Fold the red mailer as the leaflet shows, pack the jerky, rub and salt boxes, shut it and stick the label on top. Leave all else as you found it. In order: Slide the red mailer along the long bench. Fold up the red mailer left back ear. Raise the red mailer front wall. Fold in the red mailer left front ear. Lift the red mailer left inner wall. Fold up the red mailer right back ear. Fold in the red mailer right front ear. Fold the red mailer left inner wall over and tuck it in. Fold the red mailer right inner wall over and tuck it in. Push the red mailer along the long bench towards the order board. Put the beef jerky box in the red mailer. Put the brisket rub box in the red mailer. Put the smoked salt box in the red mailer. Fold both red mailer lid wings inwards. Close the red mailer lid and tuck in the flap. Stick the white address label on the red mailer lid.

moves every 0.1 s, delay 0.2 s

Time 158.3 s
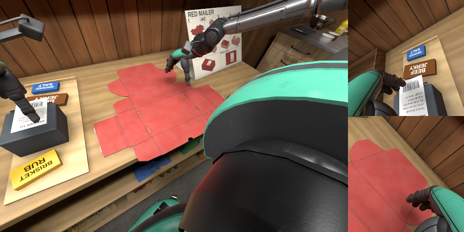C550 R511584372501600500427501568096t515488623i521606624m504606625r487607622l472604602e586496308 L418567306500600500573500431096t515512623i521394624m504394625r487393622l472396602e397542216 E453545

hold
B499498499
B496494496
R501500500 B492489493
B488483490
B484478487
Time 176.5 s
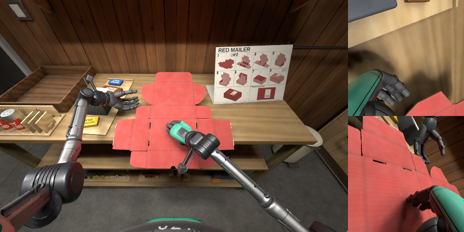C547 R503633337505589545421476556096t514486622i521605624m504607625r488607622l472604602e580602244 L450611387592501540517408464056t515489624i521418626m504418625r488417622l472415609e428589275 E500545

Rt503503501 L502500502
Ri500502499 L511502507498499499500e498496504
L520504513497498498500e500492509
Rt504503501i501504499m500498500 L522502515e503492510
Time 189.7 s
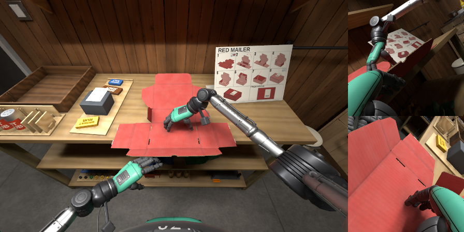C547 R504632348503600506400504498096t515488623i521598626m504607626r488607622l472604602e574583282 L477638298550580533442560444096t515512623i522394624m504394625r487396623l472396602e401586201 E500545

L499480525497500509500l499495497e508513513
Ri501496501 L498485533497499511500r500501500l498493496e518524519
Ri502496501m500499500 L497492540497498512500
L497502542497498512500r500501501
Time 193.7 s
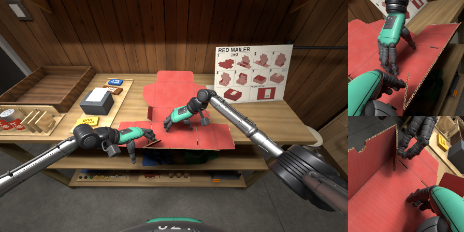C547 R505633348504600506400504498096t515488623i521606624m504607625r488607622l472604602e574583281 L470623317528596491439510422096t515512623i520397625m504393625r487393622l473399604e385576241 E500545

hold
Li501499500
Li501501500
Rm502497501 L498500502500500499500i501502501
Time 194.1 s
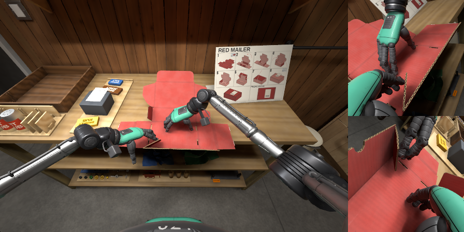C547 R505633348504600506400504498096t515488623i521605624m504607625r488607622l472604602e574583281 L471624317528596490439510422096t515512623i521390623m504393625r487393622l473399604e385576241 E500545

L482498511499498495500
L464495521498496490500i500502501
L456486516498496490500i499503501
L456479504499497494500
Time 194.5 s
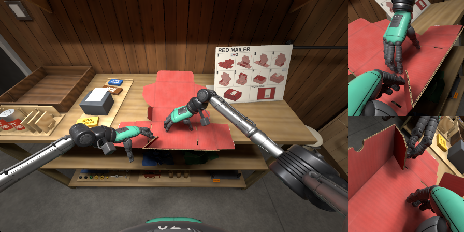C547 R504633348504600506400504498096t515488623i521605624m504607625r488607622l472604602e574583281 L465623320533594490441512420096t515512623i522392623m504393625r487393622l473399604e383575240 E500545

L465481495500497495500
L474487491501497494500
L477490490502498494500
L479491490502498494500
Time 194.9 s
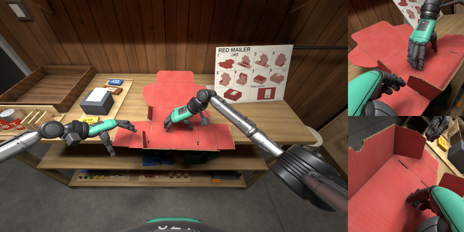C547 R505633348504600506400504498096t515488623i521605624m504606625r488607622l472604602e574583281 L449616321543590492446518417096t515512623i521394624m504393625r487393622l473399604e376561235 E500545

L481498487504496494500e500498471
Rm502496502 L480515479508493495500e513529448
L476529471511490497500e527543432
L476539467514487499500e543546427
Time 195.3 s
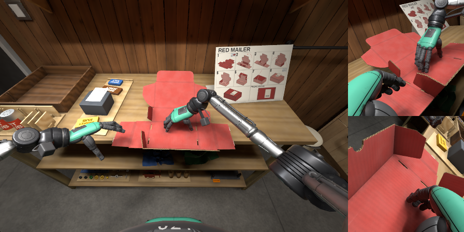C547 R504633348504600506400504498096t515488623i521605624m504607625r488607622l472604602e574583281 L440614315551586500453528416096t515512623i521394624m504393625r487393622l473399604e373553225 E500545

L478546467516486501500
Rm501496501 L483553481516487503500
L490557498515489506500
L495559510514490508500
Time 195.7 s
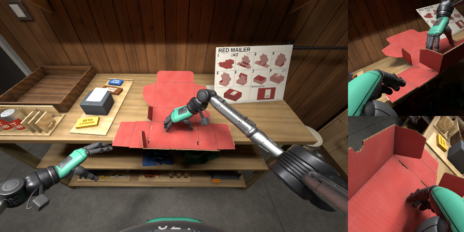C547 R505633349504600506400504498096t515488623i521605624m504606626r488607622l472604602e574583282 L430631304549582529470547417096t515512623i521394624m504393625r487393622l473399604e392573196 E500545

L497556514513490508500
L503535517508494505500
L509512521503498503500
Rm502497502 L510500524
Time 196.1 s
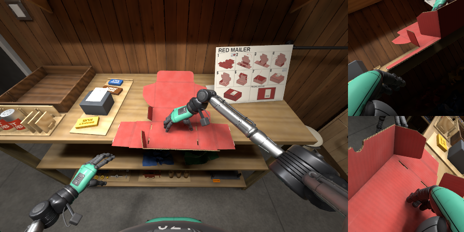C547 R504633348504600506400504498096t515488623i521605624m504606625r488607622l472604602e574583281 L427655309535577553477562425096t515512623i521394624m504393625r487393622l473399604e420594194 E500545

L509498523e493504514
L506490515500501500500
L502482506500502500500
L498479502500502501500
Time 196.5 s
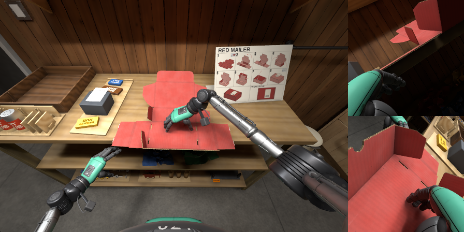C547 R504633348504600506400504498096t515488623i521605624m504607625r488607622l472604602e574583281 L431655318534577554476562425096t515512623i521394624m504393625r487393622l473399604e422598202 E500545

Rm502496501 L498478502501503501500
L498478502501504501500
L498477502501504501500
L502471503500506501500e476487500
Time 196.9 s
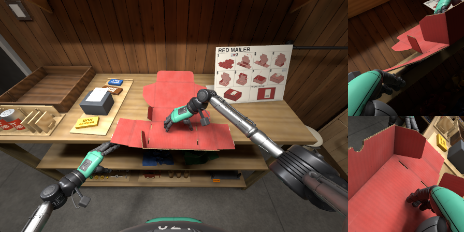C547 R505633348504600506400504498096t515488623i521605624m504607625r488607622l472604602e574583281 L431645319535577553472563427096t515512623i521394624m504394626r487393622l473399604e416596201 E500545

L508464505500509502500m500500499e468482504
L513462506499510502500e466481509
L516464507499511502500m500499499e468482513
L520466509499512503500
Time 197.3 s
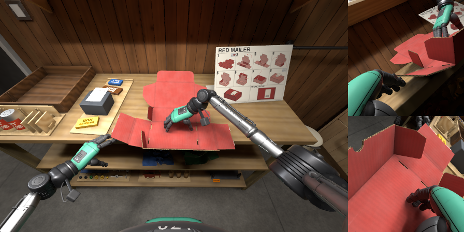C547 R505633348504600506400504498096t515488623i521605624m504606625r488607622l472604602e574583281 L433632320538578549463562430096t515512623i521394624m504395625r487393622l473399604e406590201 E500545

L524468512500512503500
L528473513501513502500m500500501
L531478514501514502500i501498499
L532484517502517503500
